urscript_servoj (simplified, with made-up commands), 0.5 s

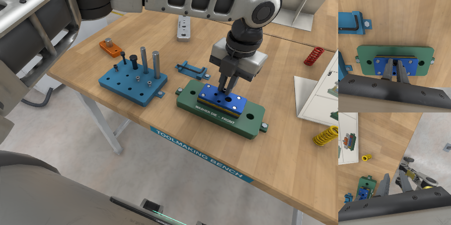R joints 139 80 -110 132 -66 105 119, 279 -301 216, 0 0 -100, -91 -42 0, 27. L joints 96 9 -101 80 97 -81 -133, 464 -11 71, 0 -1 -100, -38 -93 1, 12. Torso joints 402. Base. Head 20 54. Camera 108 25 405, 55 20 -81, 34 -94 0
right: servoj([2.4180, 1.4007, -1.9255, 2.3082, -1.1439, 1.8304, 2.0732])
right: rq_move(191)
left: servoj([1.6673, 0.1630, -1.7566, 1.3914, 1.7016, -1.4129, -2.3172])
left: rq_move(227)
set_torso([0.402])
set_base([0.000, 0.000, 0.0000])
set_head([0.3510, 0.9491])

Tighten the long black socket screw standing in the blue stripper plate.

right: servoj([2.4272, 1.3946, -1.9180, 2.2983, -1.1305, 1.8409, 2.0733])
left: servoj([1.6903, 0.1612, -1.7719, 1.3907, 1.7261, -1.4048, -2.4297])
left: rq_move(193)
set_torso([0.397])
set_base([0.000, 0.000, 0.0003])
